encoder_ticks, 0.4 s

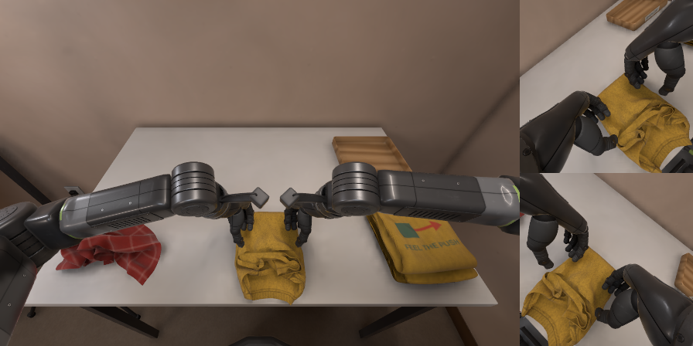R joints 84 46 -91 127 62 -69 74, 374 -84 868, -30 14 -94, 93 26 -26, 37, tips 15 21 125, 21 73 126, 4 73 125, -13 73 122, -28 76 109. L joints 67 35 -72 124 56 -85 73, 373 37 868, -30 -14 -94, -93 25 26, 37, tips 15 -21 124, 21 -73 125, 4 -73 126, -13 -73 121, -28 -75 109. Torso joints 259. Base. Head 0 42. Camera 110 0 1349, 69 0 -72, 0 -100 0
3007,2575,1007,3488,2756,1263,2895,37,15,21,125,21,73,126,4,73,125,-13,73,122,-28,76,109,2811,2451,1224,3457,2680,1084,2875,37,15,-21,124,21,-73,125,4,-73,126,-13,-73,121,-28,-75,109,259,0,0,2048,2048,2525

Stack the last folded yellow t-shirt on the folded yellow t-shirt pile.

2993,2611,1022,3513,2779,1288,2908,85,15,-6,125,21,99,126,4,100,125,-13,100,122,-28,100,104,2789,2481,1246,3488,2700,1102,2902,86,15,6,125,21,-99,125,4,-100,126,-13,-101,122,-27,-97,106,259,0,0,2048,2046,2525
